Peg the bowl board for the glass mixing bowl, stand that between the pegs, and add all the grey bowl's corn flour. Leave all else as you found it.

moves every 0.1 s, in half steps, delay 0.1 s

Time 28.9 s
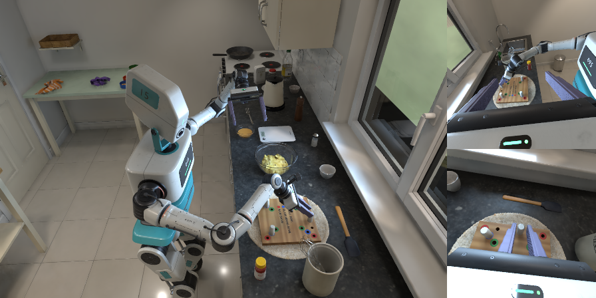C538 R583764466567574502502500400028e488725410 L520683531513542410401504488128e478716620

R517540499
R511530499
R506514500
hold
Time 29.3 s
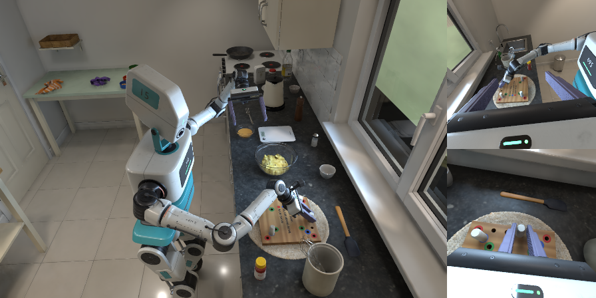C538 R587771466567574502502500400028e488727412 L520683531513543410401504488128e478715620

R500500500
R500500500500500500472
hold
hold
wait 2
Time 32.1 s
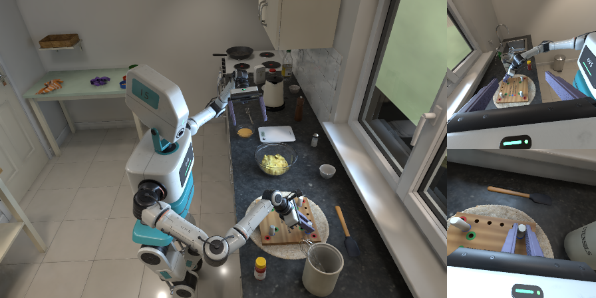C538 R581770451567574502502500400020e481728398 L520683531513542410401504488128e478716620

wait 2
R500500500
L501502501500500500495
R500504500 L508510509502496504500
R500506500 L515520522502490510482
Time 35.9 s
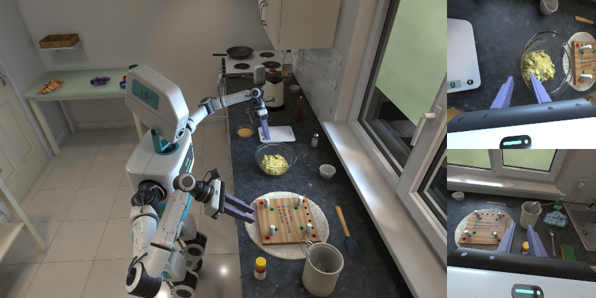C538 R514707418582558495494500400031e432705361 L551754593523589461505459409044e465718627

L517558475
L516558476
L513550479
L510540482
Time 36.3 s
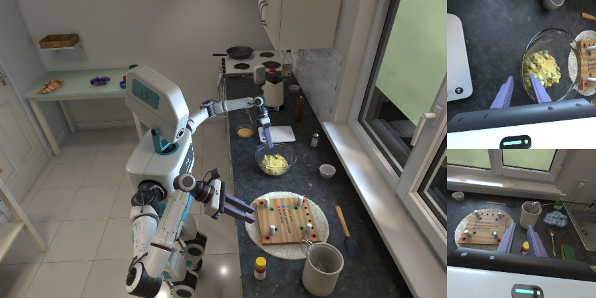C538 R514707418582558495494500400031e432705361 L555766588523589461505459409044e467722626

L509528487
L506520490
hold
L499504499
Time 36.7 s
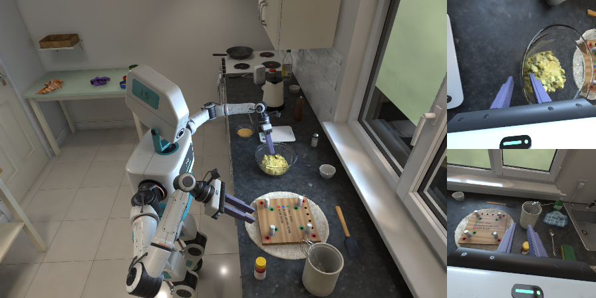C538 R514707418582558495494500400031e432705361 L556772585523589461505459409044e468723625

hold
L500500500500500500460
L500500500500500500460
L500500500500500500460
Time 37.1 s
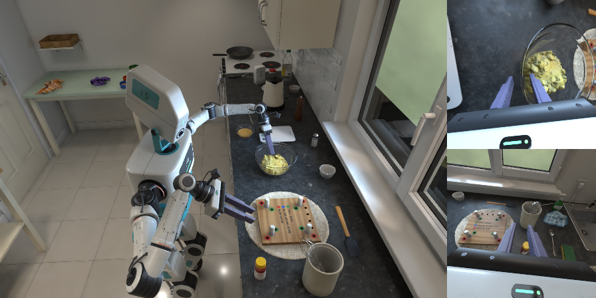C538 R514707418582558495494500400031e432705361 L556772585523589461505459409044e468723625

L500500500500500500462
hold
L499500501
L500494503
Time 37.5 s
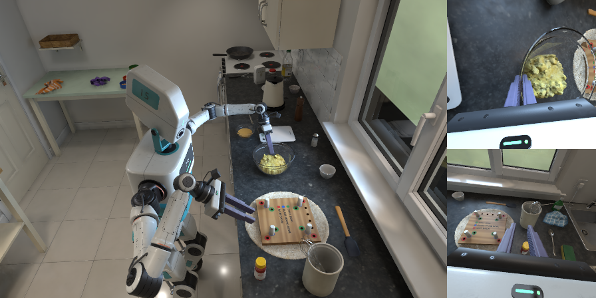C538 R514707418582558495494500400031e432705361 L556772585523589461506459409008e468723625

L500484503
R500500500 L500464503
L501440499
L502418491
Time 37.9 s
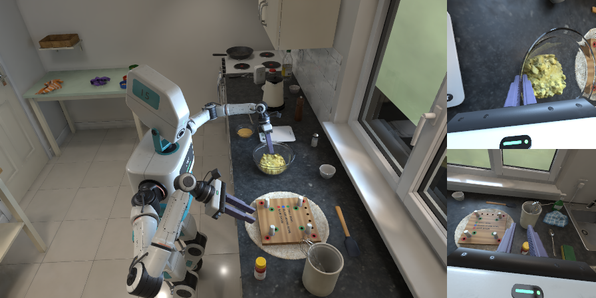C538 R515707418582558495494500400031e433705361 L556770586522592466506464407008e470722625

L500404494
L499420499
L500444497
L498468496
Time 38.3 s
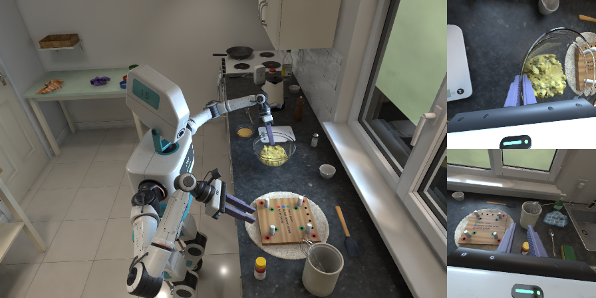C538 R515707418582558495494500400031e432705361 L556754586523591465505463407008e473720623

hold
hold
L498488496487500499500
L497488497484500499500
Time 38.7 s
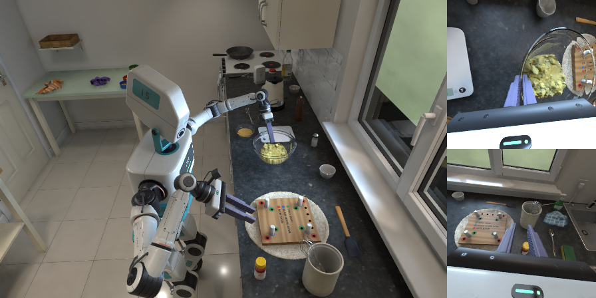C538 R515707418582558495494500400031e432705361 L556752586523591465505463407008e473720623

L497488497484500499500
hold
L498488496489500498500
L498488496
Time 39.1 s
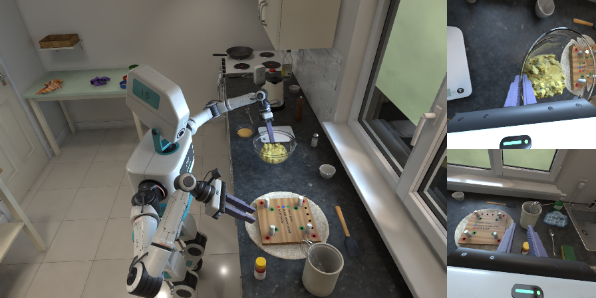C538 R515707418582558495494500400031e432705361 L556752586523590463505461408008e472720624

hold
L497488497489500501500
L498486490489502501500
L499484477487504499500
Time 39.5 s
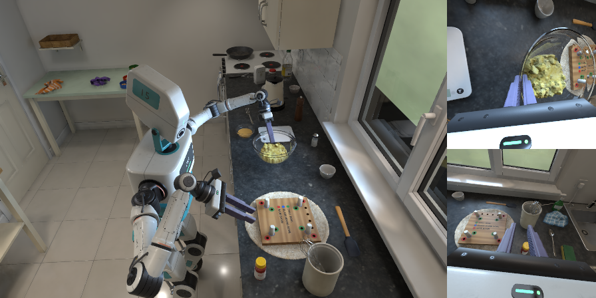C538 R515707418582558495494500400031e432705361 L556752585523590462505460409008e473720623

L499480456489510498500
L498476434490516499500
L497474417490518499500
L499474411489518501500
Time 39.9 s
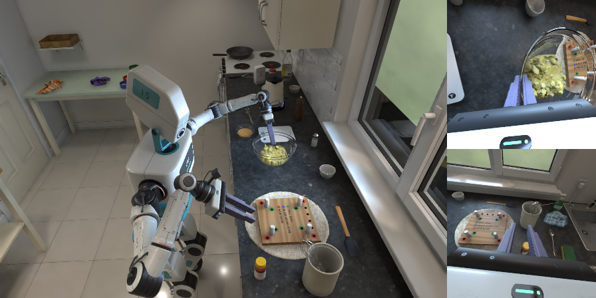C538 R515707418582558495494500400031e432705361 L557750575519590460497460408008e478721620

L499474411489518501500
L499474411487518499500
L499474408487514499500
L499474408489512501500
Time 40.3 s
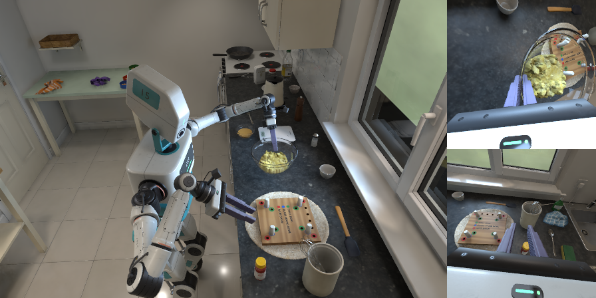C538 R515707418581558495494500400031e433705361 L557747556515589457484459410008e488722612

L500474409490510502500
L499476411
L499476411487502502500
L501478412489500501500
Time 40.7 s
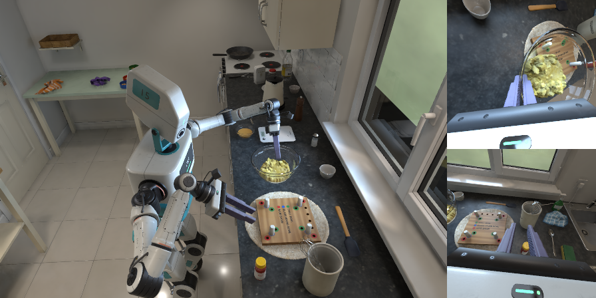C538 R515707418582558495494500400031e433705361 L557744536512589457480460411008e497722602

L502478411487496502500
L503478409487492502500
L505480410487486502500
L503482412490482502500
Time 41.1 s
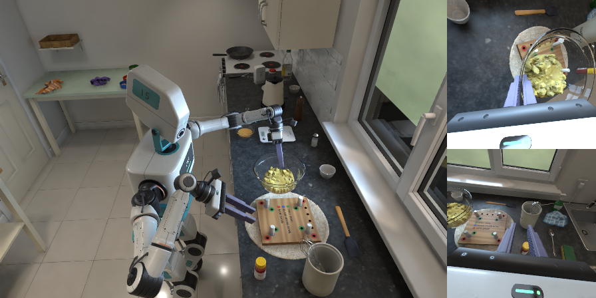C538 R515707418582558495494500400031e433705361 L558742517515589457484460410008e504720590

L502484413489482503500
L504486415487484502500
L503498428487484499500
L501516445487488499500
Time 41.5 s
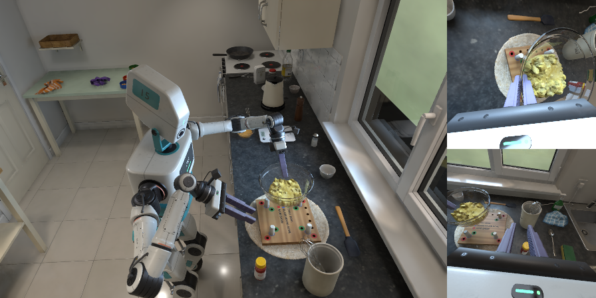C538 R515708418581558495494500400031e433705361 L559742498520590460498460408008e509719578

L501526466489494501500
L501524484489498501500
L500512494
hold
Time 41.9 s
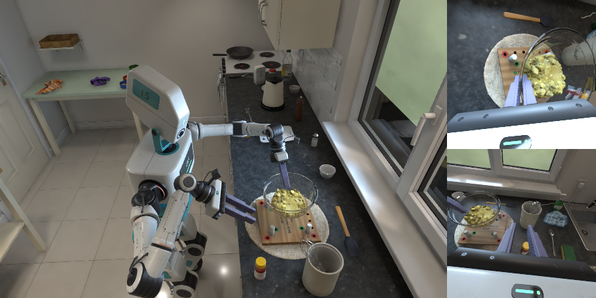C538 R515708418581558495494500400031e432705361 L560749492522589461503459409008e509722576

hold
L499488499
hold
hold
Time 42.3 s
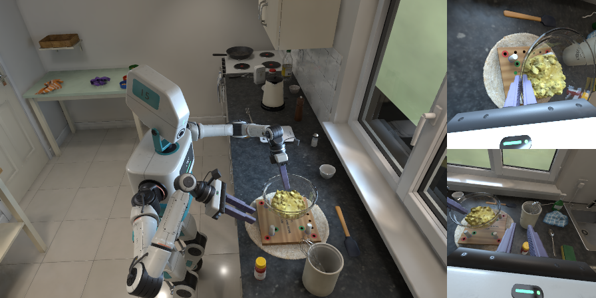C538 R515708418582558495494500400031e432705361 L560750492522589461503459409008e509722576

hold
L496484496
L494484495
hold
hold
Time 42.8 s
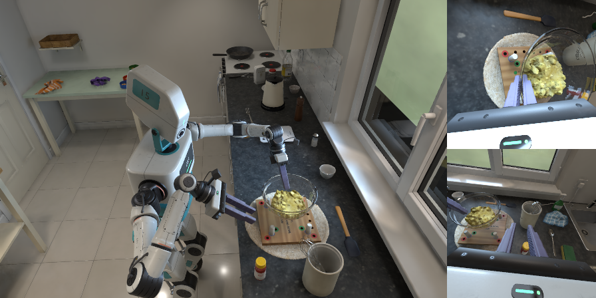C538 R515708418582558495494500400031e432705361 L559749492522589461503459409008e509722576

L499498499
L497510497
L496524499
L497530500
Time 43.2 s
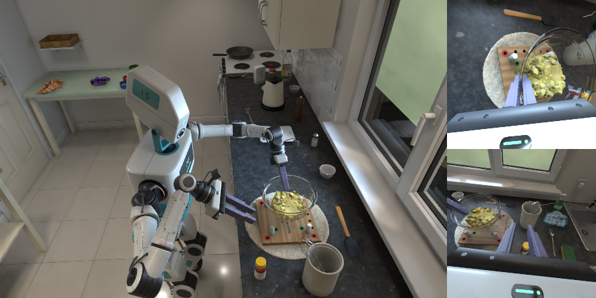C538 R515708418582558495494500400031e432705361 L559753492522589461503459409008e509725577

L497534500
L497532497
L497526497
L497518497
